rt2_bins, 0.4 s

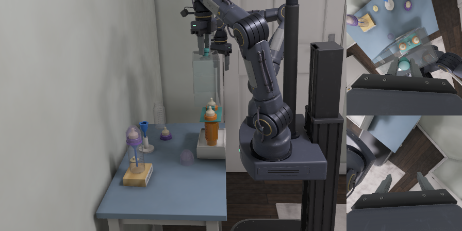R 278 -380 1080, 0 0 -100, 71 -71 0, 70. L 335 11 1252, 0 0 -100, -54 -84 0, 31. Base. Camera 249 1444 1571, 15 -91 -38, -99 -13 -7

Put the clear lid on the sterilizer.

0 128 128 128 128 128 128 92 119 108 121 129 128 109 255 128 128 128
